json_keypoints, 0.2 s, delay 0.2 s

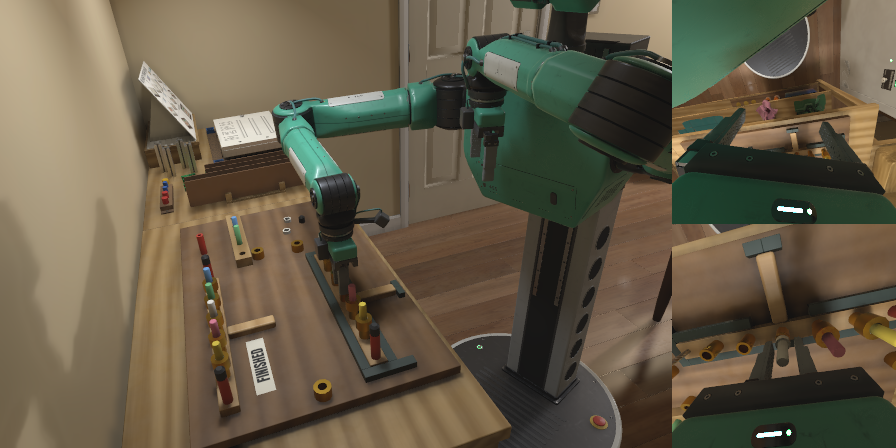R 542 -151 85, 1 0 -100, 39 92 0, 30. L 247 -37 294, -1 0 -100, 67 74 -1, 110. Base. Camera 1006 483 678, -51 -70 -50, -78 62 -8
{"right": {"points": [541.4, -150.5, 204.6, 532.6, -173.9, 84.6, 552.0, -127.6, 84.7]}, "left": {"points": [248.4, -37.1, 413.7, 290.7, 11.0, 293.2, 203.8, -85.7, 294.2]}, "base": [0.0, 0.0, 0.000]}

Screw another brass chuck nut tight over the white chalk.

{"right": {"points": [541.7, -150.9, 218.2, 533.0, -174.3, 98.2, 552.2, -127.9, 98.2]}, "left": {"points": [248.4, -37.3, 413.8, 290.7, 10.9, 293.3, 203.8, -85.8, 294.2]}, "base": [0.0, -0.1, 0.000]}
